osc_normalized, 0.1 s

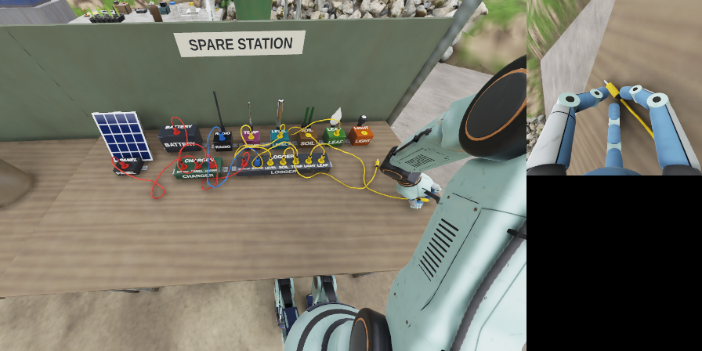R 331 -372 25, -9 -72 -69, 10 69 -72, 20, tips 0 -18 147, 16 9 147, -16 9 147. Base. Head -3 54. Camera 57 206 581, 58 -3 -81, -5 -100 0

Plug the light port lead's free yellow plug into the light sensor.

[-0.001, -0.002, -0.014, 0.000, 0.000, 0.000, 0.72, 0.000, 0.000, 0.000, 0.000, 0.000, 0.000, 0.000, 0.000, 0.000, 0.000, 0.000, 0.000, 0.000, 0.000]
